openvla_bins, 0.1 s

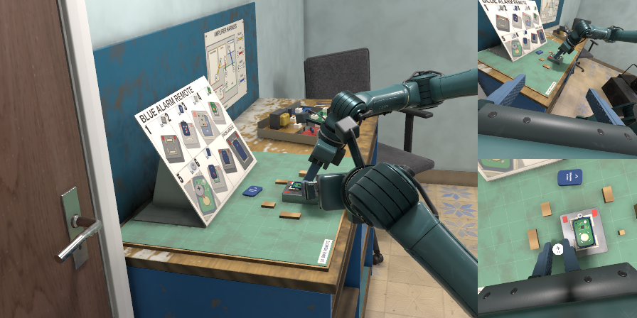R 164 54 1241, -38 81 45, 30 -35 89, 19. L 164 40 798, 0 -1 100, 100 -8 0, 110. Base. Camera 578, -6 -93 -35

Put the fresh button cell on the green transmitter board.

129 124 141 130 132 129 39 128 128 128 128 128 128 255 128 128 128
